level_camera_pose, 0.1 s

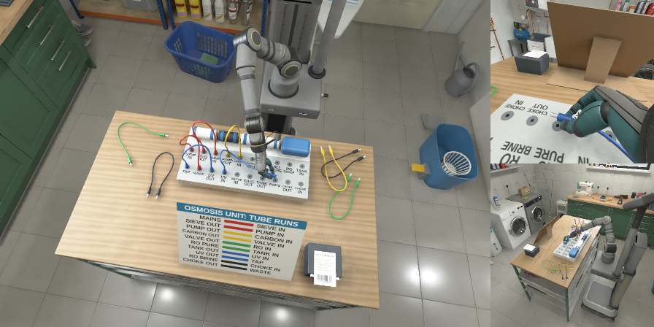R 129 1108 511, 55 81 -19, -38 4 -93, 3, tips 13 28 105, 13 50 105, 6 37 54. Base. Camera 1191, 2 89 45, 100 -2 0
R532777378555581481462504407003t500500500i500500500m500500500 B500500500

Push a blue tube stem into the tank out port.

R532773378549587503466522409000t500511497i502489496m500500499
